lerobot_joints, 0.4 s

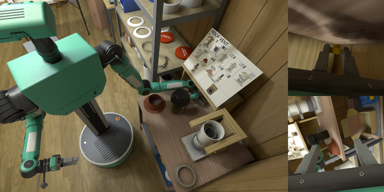R joints -35 3 26 134 80 -88 16, 287 -219 922, 38 81 -44, -22 -38 -90, 68. L joints 13 20 60 60 53 -55 108, 504 762 760, 82 15 -55, -19 98 -1, 24. Torso joints 734. Base. Camera 665 -17 1813, -43 35 -83, 65 76 -1
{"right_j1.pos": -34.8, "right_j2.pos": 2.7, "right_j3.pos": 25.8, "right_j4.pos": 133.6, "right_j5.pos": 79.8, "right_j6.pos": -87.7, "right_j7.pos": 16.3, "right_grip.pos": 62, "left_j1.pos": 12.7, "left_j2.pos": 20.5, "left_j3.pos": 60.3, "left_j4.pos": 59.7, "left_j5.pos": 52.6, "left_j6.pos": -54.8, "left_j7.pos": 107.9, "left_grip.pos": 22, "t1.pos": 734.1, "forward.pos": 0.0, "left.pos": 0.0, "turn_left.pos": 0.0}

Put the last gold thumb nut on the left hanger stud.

{"right_j1.pos": -34.9, "right_j2.pos": 2.7, "right_j3.pos": 25.8, "right_j4.pos": 133.6, "right_j5.pos": 79.9, "right_j6.pos": -87.7, "right_j7.pos": 16.3, "right_grip.pos": 62, "left_j1.pos": 4.4, "left_j2.pos": 10.8, "left_j3.pos": 62.2, "left_j4.pos": 78.3, "left_j5.pos": 42.2, "left_j6.pos": -44.2, "left_j7.pos": 108.3, "left_grip.pos": 0, "t1.pos": 734.1, "forward.pos": 0.0, "left.pos": 0.0, "turn_left.pos": 0.0}
